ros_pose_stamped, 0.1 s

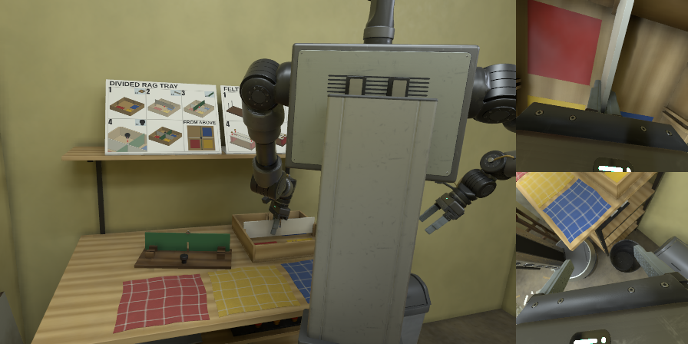R 425 -256 207, 2 65 -76, 100 -3 0, 110. L 566 301 46, -13 21 -97, 86 51 0, 5. Base. Camera -790 65 614, 95 22 -22, 23 -97 4
right_pose: {position: {x: 0.4248, y: -0.2562, z: 0.2074}, orientation: {x: -0.674, y: -0.654, z: -0.247, w: 0.240}}
right_gripper: {position: 0.1100}
left_pose: {position: {x: 0.5660, y: 0.3007, z: 0.0461}, orientation: {x: -0.490, y: -0.863, z: -0.060, w: 0.107}}
left_gripper: {position: 0.0055}
base: {forward: 0.0000, left: 0.0000, turn_left: 0.000}

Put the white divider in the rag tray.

left_pose: {position: {x: 0.5662, y: 0.3007, z: 0.0338}, orientation: {x: -0.490, y: -0.863, z: -0.060, w: 0.106}}
left_gripper: {position: 0.0000}
